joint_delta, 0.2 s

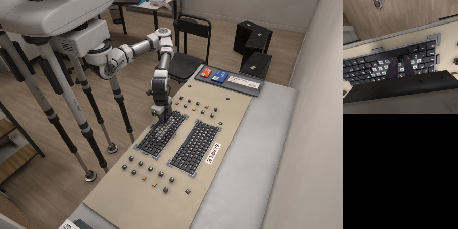R joints -70 92 96 142 93 85 113, 538 -6 30, 0 0 -100, 10 99 0, 17. Torso joints 617. Base. Camera 921 -640 807, -33 62 -71, 91 42 -5

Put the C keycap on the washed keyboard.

R501500500500500500500505
